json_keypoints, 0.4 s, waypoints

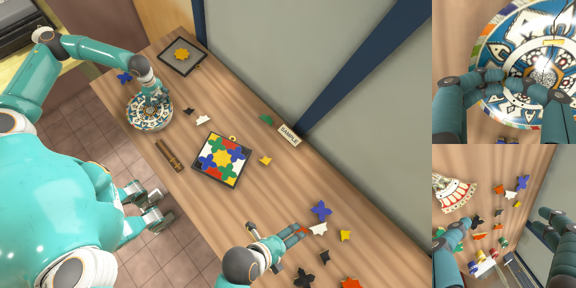R 477 -517 996, 54 -36 -76, 83 10 55, 96, tips 0 -59 145, 12 58 146, -12 51 146. L 490 215 851, 0 0 -100, -99 -13 0, 0, tips 0 10 129, 12 -8 130, -12 -8 130. Base. Camera 389 -332 1636, 19 26 -94, 76 -65 -3
{"right": {"points": [412.1, -474.1, 1087.0, 428.9, -522.6, 963.9, 525.6, -511.3, 1027.7], "thumb": [0.0, -58.9, 145.3], "index": [11.5, 58.4, 146.1], "middle": [-11.5, 50.9, 145.7]}, "left": {"points": [490.0, 214.5, 971.1, 479.8, 213.3, 851.1, 500.0, 215.9, 851.1], "thumb": [0.0, 10.0, 128.6], "index": [11.5, -7.5, 130.0], "middle": [-11.5, -7.6, 129.8]}, "base": [0.0, 0.0, 0.000]}

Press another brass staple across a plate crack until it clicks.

{"right": {"points": [412.1, -474.1, 1087.0, 429.0, -522.7, 964.0, 525.4, -511.5, 1027.6], "thumb": [0.0, -58.6, 145.3], "index": [11.5, 58.1, 146.3], "middle": [-11.5, 50.7, 145.7]}, "left": {"points": [490.0, 214.5, 968.1, 480.0, 213.5, 848.1, 499.8, 215.7, 848.1], "thumb": [0.0, 8.3, 127.6], "index": [11.5, -5.8, 129.2], "middle": [-11.5, -6.3, 129.2]}}
